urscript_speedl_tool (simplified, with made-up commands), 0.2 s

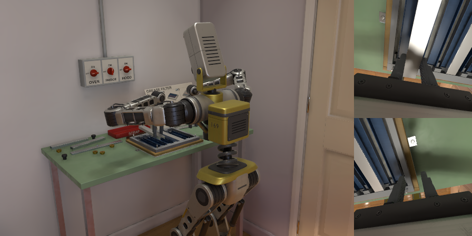R 80 564 1852, 0 100 0, 79 0 61, 35. L -118 563 1694, -4 100 5, 79 0 61, 31. Base. Camera 652, -1 27 96, 100 3 0

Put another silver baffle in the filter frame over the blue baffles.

right: speedl(in_tool([0.000, 0.000, 0.000, 0.00, 0.00, 0.00]), a=5)
right: rq_move(174)
left: speedl(in_tool([0.006, 0.228, 0.034, 0.03, 0.05, -0.05]), a=5)
left: rq_move(255)
set_base([0.000, 0.000, 0.00])
